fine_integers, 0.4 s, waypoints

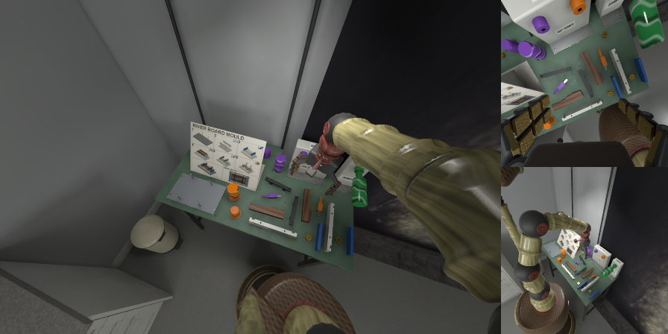R 414 282 295, 0 -1 -100, 0 -100 1, 132. Base. Camera 28 246 873, 41 37 -83, 67 -74 0
41426,28177,29513,31365,10,-45,13197,0,0,0

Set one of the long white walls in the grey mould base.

41378,28027,29594,31384,0,-44,13199,1259,5323,-1
